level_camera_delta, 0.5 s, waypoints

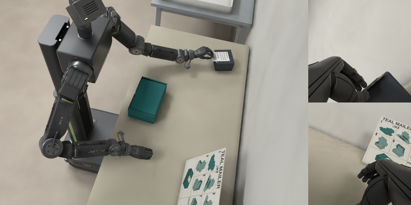R 36 1533 674, 37 88 30, 92 -30 -27, 61, tips 12 2 105, 17 76 105, 3 76 105, -10 77 102, -23 78 90. L 447 1494 1310, 88 47 7, -47 88 -4, 5, tips 13 -27 104, 17 -45 106, 4 -46 105, -10 -43 103, -23 -47 92. Base. Camera 2373, 5 84 54, 100 -6 0

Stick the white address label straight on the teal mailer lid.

R500501501500500500501t500500500i500500500m500499500r500500500l500500500 L502484500500501500495t501490497i500508497m500506499r500504499l500506500 B500500500
